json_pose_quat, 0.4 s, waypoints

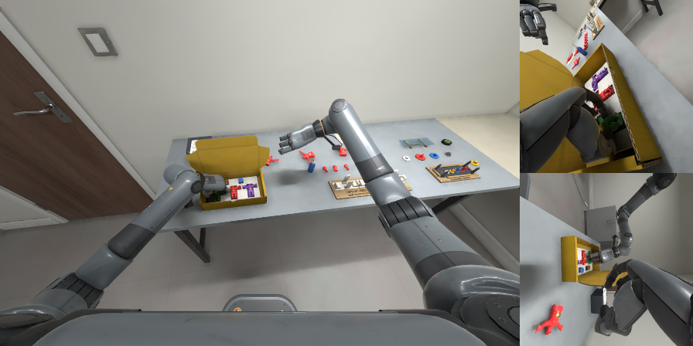R 663 -98 174, 49 53 -69, -63 76 13, 18, tips 17 23 107, 26 70 109, 6 44 75, -13 40 66. L 538 182 14, 19 12 -97, -38 92 4, 9, tips 17 -27 108, 25 -61 108, 6 -45 64, -14 -43 57. Base. Head 0 50. Camera 127 0 645, 64 0 -77, 0 -100 0
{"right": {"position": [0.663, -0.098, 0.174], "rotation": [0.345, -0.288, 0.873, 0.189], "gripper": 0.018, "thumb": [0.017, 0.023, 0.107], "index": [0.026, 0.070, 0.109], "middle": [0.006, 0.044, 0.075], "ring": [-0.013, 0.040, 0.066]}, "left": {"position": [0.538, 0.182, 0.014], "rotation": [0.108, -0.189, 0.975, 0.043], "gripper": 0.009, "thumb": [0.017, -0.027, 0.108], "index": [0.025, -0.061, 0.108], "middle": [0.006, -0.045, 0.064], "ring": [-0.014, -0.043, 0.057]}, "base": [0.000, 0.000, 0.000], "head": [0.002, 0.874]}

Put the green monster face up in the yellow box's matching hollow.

{"right": {"thumb": [0.017, 0.022, 0.107], "ring": [-0.013, 0.041, 0.066]}, "left": {"position": [0.538, 0.182, 0.013], "gripper": 0.011, "thumb": [0.017, -0.026, 0.108], "index": [0.025, -0.063, 0.109], "middle": [0.006, -0.044, 0.064], "ring": [-0.013, -0.042, 0.057]}}
